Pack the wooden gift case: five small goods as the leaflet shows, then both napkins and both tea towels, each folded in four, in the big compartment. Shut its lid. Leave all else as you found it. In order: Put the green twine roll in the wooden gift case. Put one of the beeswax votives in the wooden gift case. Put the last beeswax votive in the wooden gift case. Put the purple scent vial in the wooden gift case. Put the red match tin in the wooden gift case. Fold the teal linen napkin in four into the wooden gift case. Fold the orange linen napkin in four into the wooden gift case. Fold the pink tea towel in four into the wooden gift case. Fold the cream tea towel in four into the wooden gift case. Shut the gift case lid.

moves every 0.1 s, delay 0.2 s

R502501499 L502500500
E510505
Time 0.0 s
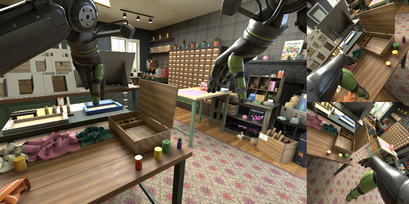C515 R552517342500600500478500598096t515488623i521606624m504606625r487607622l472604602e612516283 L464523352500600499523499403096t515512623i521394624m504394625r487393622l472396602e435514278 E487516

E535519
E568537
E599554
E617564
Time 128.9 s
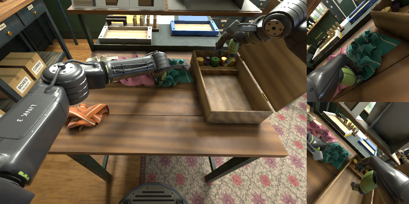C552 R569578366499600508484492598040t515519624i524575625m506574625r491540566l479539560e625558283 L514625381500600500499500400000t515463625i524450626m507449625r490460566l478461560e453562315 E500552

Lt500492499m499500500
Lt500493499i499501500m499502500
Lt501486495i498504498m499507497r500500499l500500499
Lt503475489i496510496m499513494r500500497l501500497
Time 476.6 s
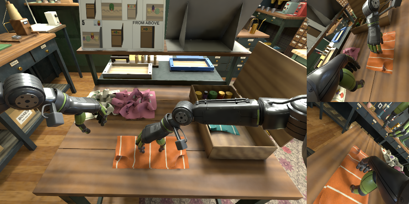C540 R504627328501600500400501501055t515512624i521581625m504582625r488582622l472584609e597557304 L455594329500600500429500430036t515479625i521428625m504428625r487427622l473425609e382538265 E500540

R502502499
R501504499
R501505500
R501505500
R501504499
R502504499
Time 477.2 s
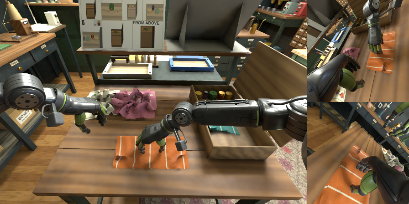C540 R504629328501600500400501501055t515512624i521581625m504582625r488582622l472584609e597558304 L455594329500600500429500430036t515479625i521428625m504428625r487427622l473425609e382538265 E500540

R502505499
Ri500501501m500501501
hold
Ri500502501m500502501
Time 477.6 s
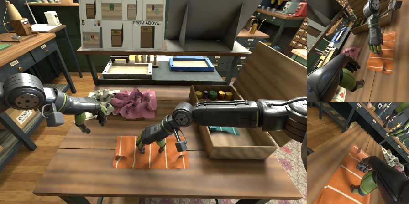C540 R504629328500600500400500501054t515512624i521581625m504581625r488582622l472584609e597558305 L455594329500600500429500430036t515479625i521428625m504428625r487427622l473425609e382538265 E500540

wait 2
Ri499503500
Rt500505500i500495500m500495500r500495500l500495500
R502505499500500500500
Rt500505500i500495500m500495500r500495500l500495500
Rt500505500i500494500m500495500r500495500l500495500
R503504499i500494500m500495500r500495500l500495500
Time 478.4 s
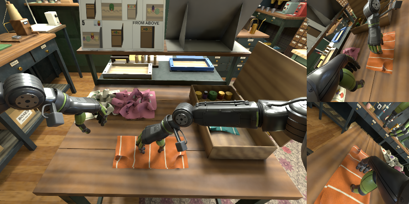C540 R503629328499600500400499501049t515514624i521579626m504578625r488578622l472580609e598559304 L455594329500600500429500430036t515479625i521428625m504428625r487427622l473425609e382538266 E500540

Ri500494500m500495500r500495500l500495500
R503505499t500505500i500493500m500495500r500495500l500495500
R503505499500500500500i500493500m500495500r500495500l500495500
Rt500505500i500493500m500495500r500495500l500495500
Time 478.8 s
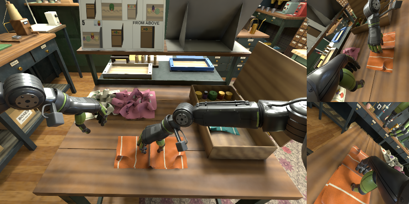C540 R504629328499600500400499501040t515517624i521574626m504572625r488573622l472574609e598558304 L455594329500600500429500430036t515479625i521428625m504428625r487427622l473425609e382538265 E500540

Rt500505500i500493499m500495500r500494500l501495500
R502505499t500506500i500492499m500495500r500495500l501495500
Rt500506500m500495500r500494500l500495500
Rt500506500i500495500m500495500r500494500l500495500
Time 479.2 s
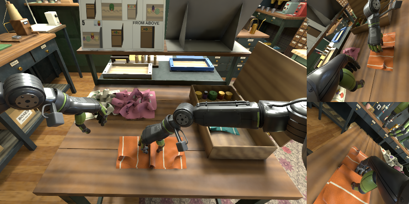C540 R504629328499600500400499501031t515521625i521566626m504566625r488566622l472568609e598559304 L455594329500600500429500430036t515479625i521428625m504428625r487427622l473425609e382538266 E500540

R502504499t500507500i500496500m500495500r500494500l500495500
Rt500508500i500496500m500495500r500494500l500495500
Rt500508500i500495500m500495500r500494500l500495500
Rt500509499i500495500m500494500r500494500l500495500
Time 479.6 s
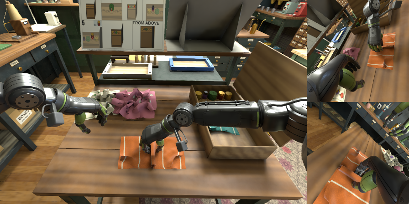C540 R504629328500600500400500501020t515524625i521559625m504560626r488558622l472561609e598558304 L455594329500600500429500430036t515479625i521428625m504428625r487427622l473425609e382538266 E500540

Rt501509499i500495500m500494500r500494500l500495500
Rt501509499i500494499m500494499r500494499l500495500
Rt501508499i500494499m500494499l500494500
Rt500503500i500494499m500494500
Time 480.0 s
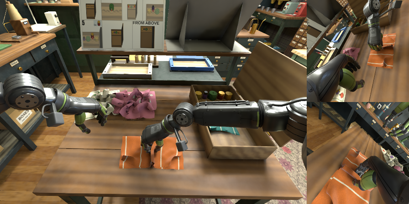C540 R504629328500600500400500501007t514531625i521554626m504553626r488551622l472555609e598558304 L455594329500600500429500430036t515479625i521428625m504428625r487427622l473425609e382538265 E500540

Rt500505499i499498499m500499499
Rt501518495i499492497m501496497
Rt503529489i498487494m501493496
Rt504535484i498482492m501490495
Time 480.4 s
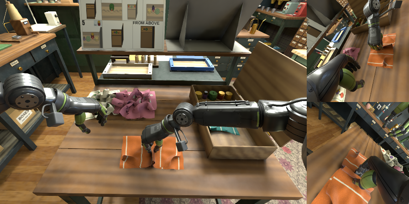C540 R504629328499600500400499501003t515532626i521551626m504549626r488547621l472549609e598558304 L455594329500600500429500430036t515479625i521428625m504428625r487427622l473425609e382538265 E500540

Rt504534485
Rm501490495
hold
hold
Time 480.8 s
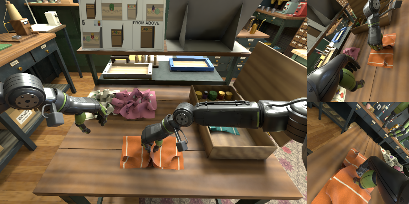C540 R504629328499600500400499501000t514535625i521550626m504550626r488547621l472549609e598559304 L455594329500600500429500430036t515479625i521428625m504428625r487427622l473425609e382538265 E500540

hold
R503498498
R503490498
R501478499
R500468499
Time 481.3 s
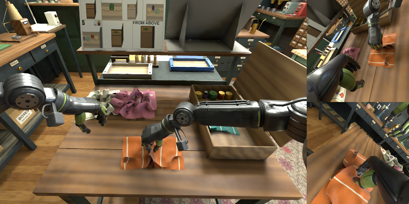C540 R504627328500600500400500501000t515536625i522551626m505551626r488547621l472549609e598558304 L455594329500600500429500430036t515479625i521428625m504428625r487427622l473425609e382538265 E500540

R501465499499500499500e494478503
R502465500e493478503
R503466501e494479502
R504466501500502500500e494478501
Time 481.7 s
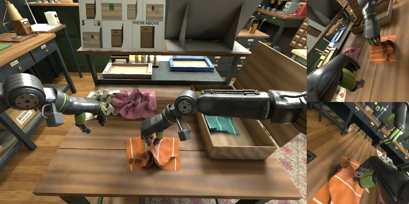C540 R504614328500600500400500501000t515536625i522551626m505551626r488547621l472549609e599552303 L455594329500600500429500430036t515479625i521428625m504428625r487427622l473425609e382538265 E500540

R506466502500505500500
R508466503500507500500
R510467505500507500500
R512468505500508500500
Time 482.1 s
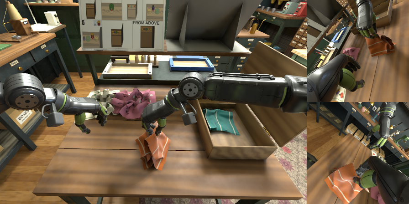C540 R506599329500600500400501506000t515536625i522551626m505551626r488547621l472549609e601544302 L455594329500600500429500430036t515479625i521428625m504428625r487427622l473425609e382538265 E500540

R514470505500509500500e500478495
R517472504500511500500e502477493
R521477502499513500500
R524481501500515500500
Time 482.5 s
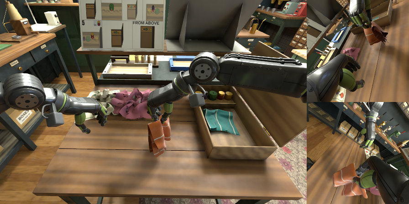C540 R510586332500600500402500519000t515536625i522551626m505551626r488547621l472549609e605537298 L455594329500600500429500430036t515479625i521428625m504428625r487427622l473425609e382538265 E500540

R525485501500515500500
R526486500500516500500
R527488500500516500500
R527488500500516500500e507485486
